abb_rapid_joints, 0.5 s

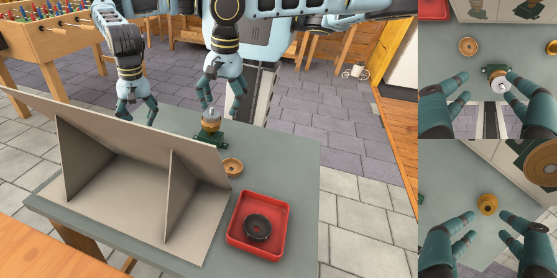R joints 87 39 -91 96 -93 88 -73, 490 -147 73, -1 0 -100, 65 -76 0, 37, tips 18 -26 131, 19 27 131, -19 27 131, -19 -26 131. L joints 113 32 -105 106 -72 82 -14, 430 79 161, 0 0 -100, 10 -100 0, 56, tips 19 36 130, 19 -36 131, -19 -36 131, -19 36 131. Torso joints 657. Base. Camera 900 278 458, -70 -34 -63, -46 89 3
T_ROB_R: MoveAbsJ [86.6,38.8,-90.9,96.1,-92.9,87.6,-73.4], vmax, fine, tool0;
T_ROB_R: g_MoveTo 36.7;
T_ROB_R: Set_thumb [18.2,-26.3,131.1];
T_ROB_R: Set_index [18.6,26.6,130.9];
T_ROB_R: Set_middle [-18.6,26.9,131.2];
T_ROB_R: Set_ring [-18.6,-26.3,130.9];
T_ROB_L: MoveAbsJ [112.5,31.7,-104.7,105.8,-72.2,82.4,-14.0], vmax, fine, tool0;
T_ROB_L: g_MoveTo 55.8;
T_ROB_L: Set_thumb [18.8,35.9,130.3];
T_ROB_L: Set_index [18.6,-36.1,130.7];
T_ROB_L: Set_middle [-18.6,-36.2,130.9];
T_ROB_L: Set_ring [-18.6,36.0,130.7];
Set_torso [656.7];
Set_base [0.0,0.0,0.0];

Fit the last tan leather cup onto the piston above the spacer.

T_ROB_R: MoveAbsJ [86.5,38.8,-90.9,96.1,-93.0,87.6,-73.3], vmax, fine, tool0;
T_ROB_R: g_MoveTo 36.9;
T_ROB_R: Set_thumb [18.2,-26.5,131.1];
T_ROB_R: Set_index [18.6,27.0,131.0];
T_ROB_R: Set_middle [-18.6,27.2,130.8];
T_ROB_R: Set_ring [-18.6,-26.7,130.7];
T_ROB_L: MoveAbsJ [104.9,37.5,-112.3,100.9,-80.9,75.0,-24.5], vmax, fine, tool0;
T_ROB_L: g_MoveTo 56.4;
T_ROB_L: Set_thumb [18.8,36.1,130.4];
T_ROB_L: Set_index [18.6,-36.5,130.8];
T_ROB_L: Set_middle [-18.6,-36.6,130.9];
T_ROB_L: Set_ring [-18.6,36.4,130.7];
Set_torso [657.5];
